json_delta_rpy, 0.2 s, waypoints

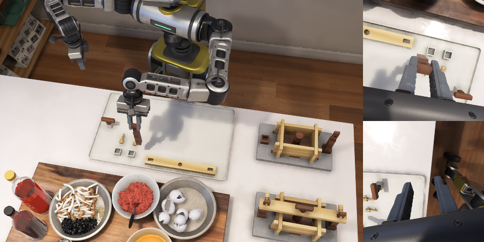R 351 -260 223, 0 0 -100, -84 -54 0, 34. L 516 90 215, 33 9 -94, 28 -96 1, 19. Base. Camera 1036 612 1432, -44 -27 -86, -46 89 -4

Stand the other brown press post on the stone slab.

{"right": {"position": {"x": -0.9, "y": -0.1, "z": -0.3}, "rotation": {"roll": -0.1, "pitch": 0.0, "yaw": 0.0}}, "left": {"position": {"x": -54.6, "y": 92.9, "z": -1.7}, "rotation": {"roll": 0.6, "pitch": 0.5, "yaw": -0.2}, "grip": 0.00}, "base": {"forward": -0.2, "left": 0.0, "turn_left": 0.0}}
